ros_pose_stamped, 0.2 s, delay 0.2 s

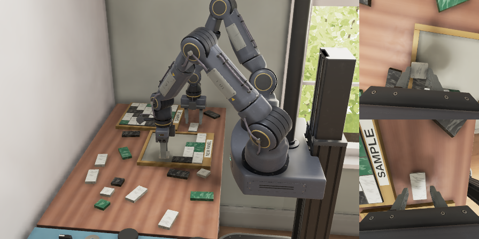R 350 -295 41, 0 0 -100, -100 4 0, 52. L 436 12 55, 0 0 -100, 5 -100 0, 38. Base. Camera 189 1340 864, 12 -89 -44, -99 -13 -2
right_pose: {position: {x: 0.3496, y: -0.2951, z: 0.0411}, orientation: {x: 0.691, y: -0.722, z: -0.002, w: 0.001}}
right_gripper: {position: 0.0517}
left_pose: {position: {x: 0.4361, y: 0.0122, z: 0.0546}, orientation: {x: -1.000, y: -0.027, z: 0.001, w: 0.000}}
left_gripper: {position: 0.0384}
base: {forward: 0.0000, left: 0.0000, turn_left: 0.000}

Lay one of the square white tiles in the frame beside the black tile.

right_pose: {position: {x: 0.3496, y: -0.2949, z: 0.0411}, orientation: {x: 0.692, y: -0.722, z: -0.002, w: 0.001}}
left_pose: {position: {x: 0.4271, y: 0.0023, z: 0.0503}, orientation: {x: -1.000, y: -0.001, z: 0.001, w: 0.001}}
left_gripper: {position: 0.0285}
